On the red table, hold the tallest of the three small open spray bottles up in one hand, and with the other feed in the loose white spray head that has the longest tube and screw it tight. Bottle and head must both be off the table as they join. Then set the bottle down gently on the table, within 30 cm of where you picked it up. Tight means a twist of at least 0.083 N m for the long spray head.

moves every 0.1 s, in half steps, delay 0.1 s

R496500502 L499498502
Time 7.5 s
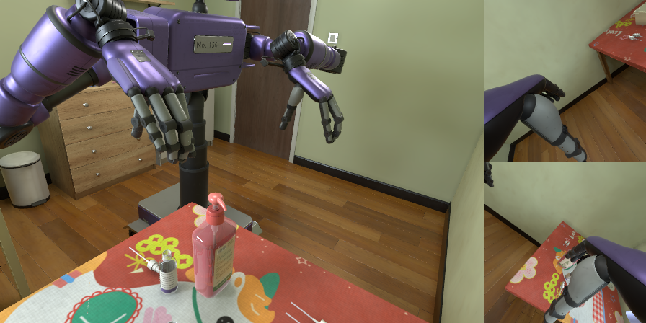C524 R452561426500600500581500441168t526482716i537682718m507683719r478684713l451681680e330564449 L569579517500600500419500558168t526518716i537318718m507317719r478316713l451319680e612520634

Ri499500500m500497500
Ri496500500m500466497r500482502l500496502
Ri493500499m501423474r501428488l503461511
Ri492500499m503407433r503398448l510407492
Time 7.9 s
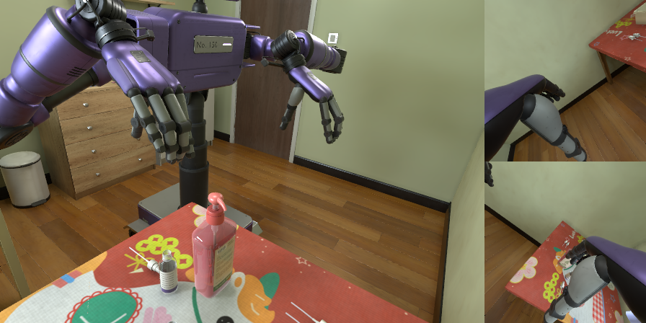C524 R452562426500600500581500441163t526482716i534682718m507659718r478671714l451677682e329564450 L569579516500600500419500558168t526518716i537318718m507317719r478316713l451319680e612520634

Ri494501499m503435426r504416408l513396443
Rm503475449r503464422l509436421
Ri499500500m501494481r501494460l502484440
R499498502m501499490l500501478
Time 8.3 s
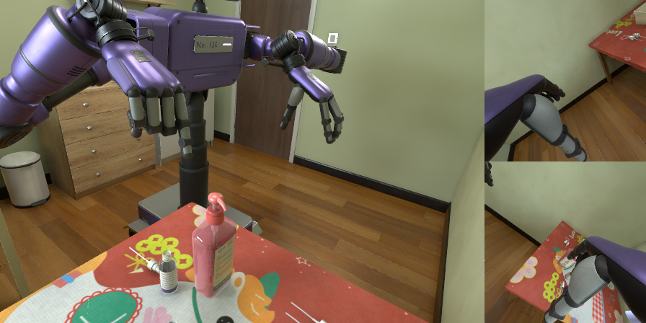C524 R452561426499600500581500441122t526481716i527683717m511576639r482570621l463565620e329564449 L569579517500600500419500558168t526518716i537318718m507317719r478316713l451319680e612520634

Rm500500493r501500497l501500496
Rl501500497
Rl501501497 Li501500500r500509501l500501500
Li503500500m502500500r500548497l502526510
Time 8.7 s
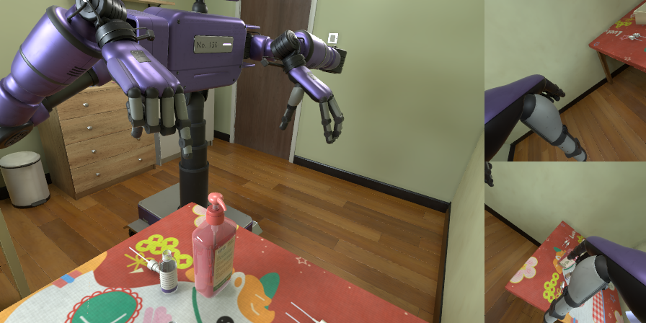C524 R452562426500600500581500441122t526481716i527683717m511576631r483570616l463566608e329564450 L569579517500600500419500558168t526518716i537318718m507317719r478316713l451319680e612520634

Rl501501498 Li504500500m503500500r502602459l509579502
Rl500501498 Lm503500500r504597415l513607459
Lm502500500r508552412l510577419
Lr503509450l507526429
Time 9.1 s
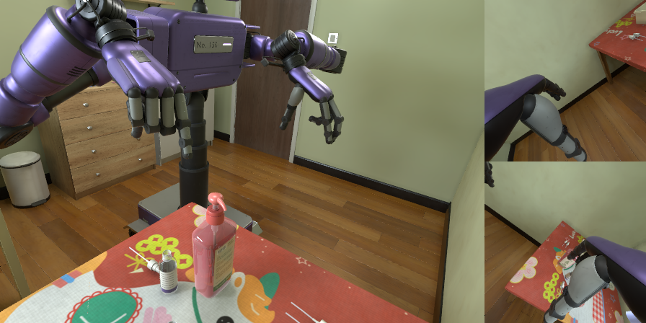C524 R452562426500600500581500441122t526481716i527683717m511576631r483570616l463568605e329564450 L569579517500600500419500558168t526519716i541318718m510317719r483428647l460424660e612520634

Lr500500486l501500470
Lr500500496l500497492
Rt500502501i500491502 Lt500498501i501505501m500502500l501499495
R499498492500502500500t500510501i500482502 L488500493499500502500t500490502i501514501m500511500
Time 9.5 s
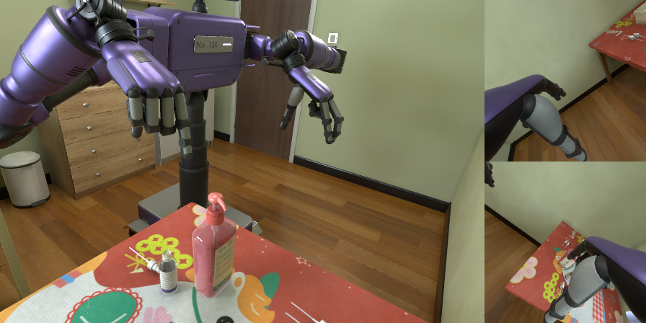C524 R452562426500600500581500441122t526481716i527682717m511576631r483570616l463568605e329564450 L569579516500600500419500558168t526519716i541318718m511317719r483430617l462432607e612520634

R501498478500506500500t500513501i500483501 L477500481495502504500t500489502i500514501m500512500l501500498
R506500462500510500500t500513501i500488500 L462504464492502507500t500488501i500511500m500512500
R506500448498512499500i500488500 L453506453490502510500t500490500i500511500m500512500
R508500439498514499500i500487500 L446506445487504511500t500491499i500510499m500512500e481528471
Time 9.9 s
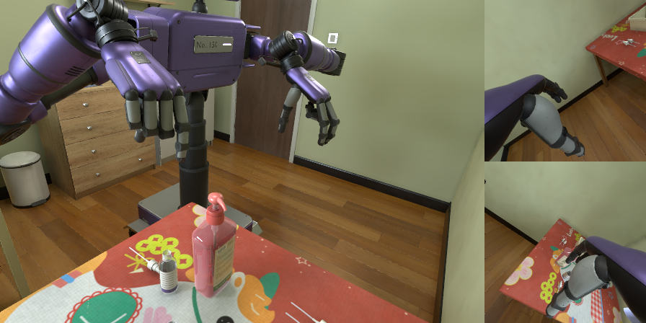C524 R454562420499600500578501437095t527497720i527661719m511576630r483570616l463568605e329561448 L563580511496600497419499559145t527505718i541335720m511331719r483430616l463432604e611522631

R510498433498516496500t499504498i499487500 L441506442485504511500t500491499i500511500m500512500e482530474
R510500433497518498500t500511500i500488500 L440506443483504513500t500490500i500512500m500512500e481538476
R508502434495518496500t500512500i500488500 L441508445483504513500t500488500i500513500m500512500e479544477
R508504439495518496500t500512500i500488500 L444506444483504513500t500488500i500512500m500512500e481544481
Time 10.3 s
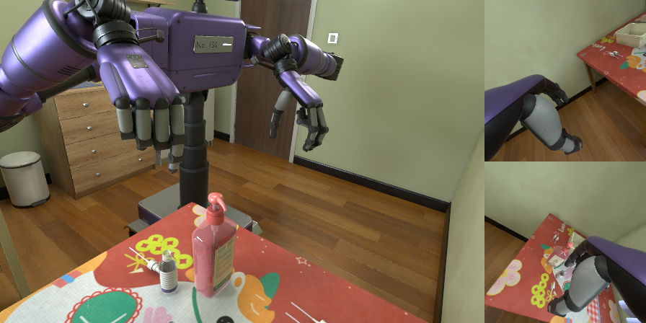C524 R456562405498600502570503428079t526505718i526643719m511576630r483570616l463568605e330553444 L551582497487599489421497562116t527492718i541351720m511348719r483430616l463432604e606527623

R507506446494520495500t500511500i500488497 L443508443482504514500t500490500i500512500m500512500e480546483
R507512450494522495500t500511500i500488491 L441508445481504516500t500490500i500512500m500512500e483550490
R507516456494522495500t500511500i501488484 L443510446481502516500t500490500i500512500m500512500e482554491
R507518463495522496500t500511500i502489483 L441510445478502516500t500490500i500505500m500511500e482558494
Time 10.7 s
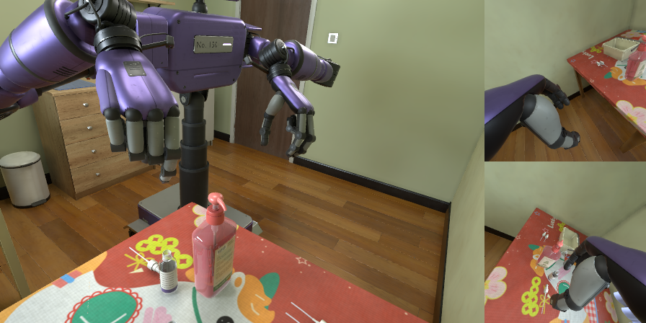C524 R459565393498600502558503419056t526519718i527626712m511576630r483570616l463568605e330545441 L538584484477595480424496565086t527478718i541367719m511364719r483430616l463432604e601534617

R505522469495522496500t500511500i502491489 L441512445478504516500t500490500i500504500m500505500e481560496
R506526475495524496500t500511495i501497495 L443512446477504518500t500490500m500503500e481564499
R504530481497524498500t500512489i500498499 L443512446479504519500t500497499i500504499m500503499r500500499l500500499e480568503
R502526487496520499500t501512485i500498499e500394483 L451512455480502517500t499500500i500501500m500502500r499500500l501500500e480562503
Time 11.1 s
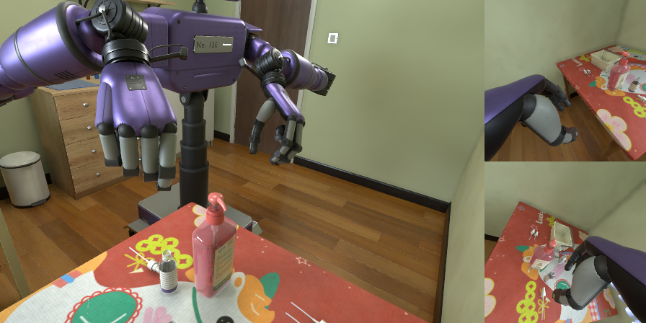C524 R461571386499600502543502410036t527534715i529617698m511576630r483570616l463568605e330537439 L525586470465589469427495568067t527466718i541373719m511372719r483430616l463432604e596543613

R498520489494516498500t502512483i500498500e497382488 L458508462482502514500t500498500i500501500
R494518491497516498500t502509493i500498499e502362487 L461506469482502514500t500488499i499504500m500504499r500499496l501499497
R493518490497518498500t500505502i501491497m500500496r500501497l501501497e509350487 L463506466482502514500t500497500i500501500m500501500r501500500l501500500
R495522486498520499500t500496502i500499500m500501500r499500500l501500500e519338487 L461514462482502514500i500498500m500499500r500500501l500500501
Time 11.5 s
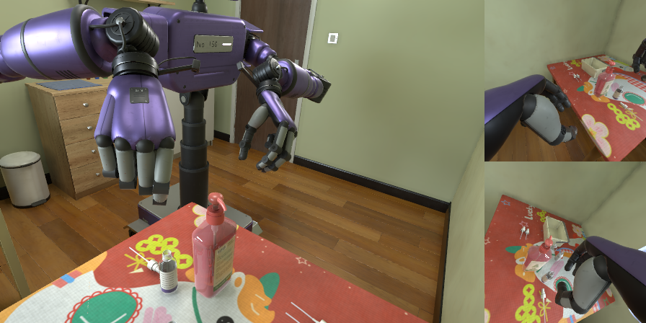C524 R462576383498600501530501405021t529548699i529615698m511576630r483570616l463568605e330523437 L516588461456581462430495571057t527459717i541376719m511375718r483429613l463431602e592552612

R498522486497520498500t500498495m500500501r500500501e537324487 L458512456481502516500
R502524487497520498500t501500494l500500501e559312487 L449512455480502517500
R506526485498522496500t501503496m500500501 L445512450479500519500e469546495
R506530485500524497500t501503499 L445516447479500519500e477520488
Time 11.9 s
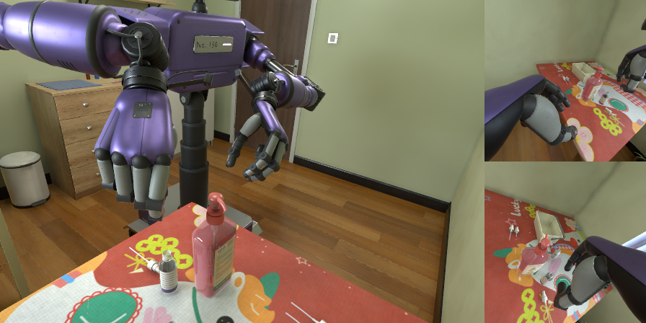C524 R463582379499600500515501401022t529547696i529614698m511576630r483570616l463568604e334497435 L505590450445571455433495574063t526463717i541373719m511373719r482430615l462431604e586562611

R506534482497524498500t500498500i500499500 L444516444477502518500e482506484
R506532485497524498500t500501500i500499500 L443514446477502518500e478504479
R505530486498524499500i500499500 L446516448479500519500e463528480
R506530485500522497500i499500500 L445514447480500520500e443556483
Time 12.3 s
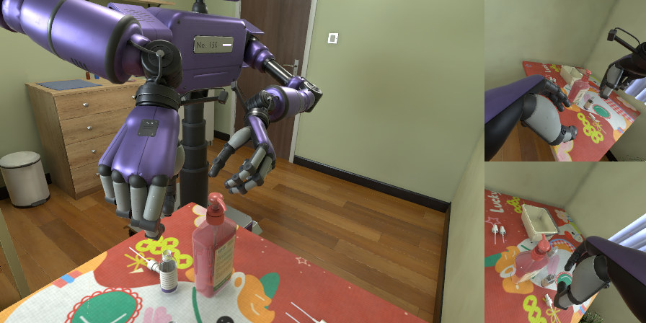C524 R466590375499600500495500400021t529548696i529614698m511576630r483570616l463568604e347480432 L493593437435556448436498577063t526463717i541373719m511373719r482430615l462431604e582562606

R503530485498518499500i499500500 L448516449481500519500e432570488
R500528493498510499500i500500499 L457512461485500514500e440562491
R497520500i500500499 L472506474487496511500e456542493
R495510504i500499500 L488502489
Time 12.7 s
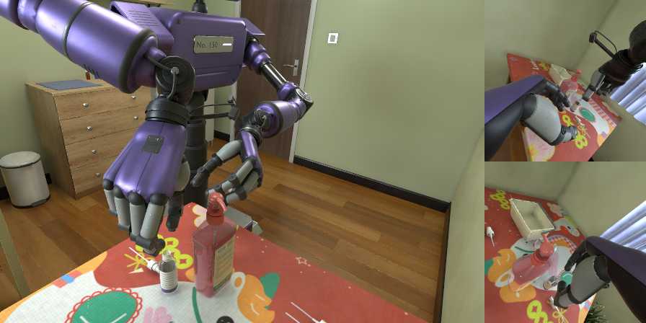C524 R467597372499600501484501401020t530549696i529614698m511576630r483570616l463568604e358475430 L482596426427542446440499580063t526463717i541373719m511373719r482430615l462431604e571571602

Ri500500501 L494498498
R496496502498500499500
hold
hold
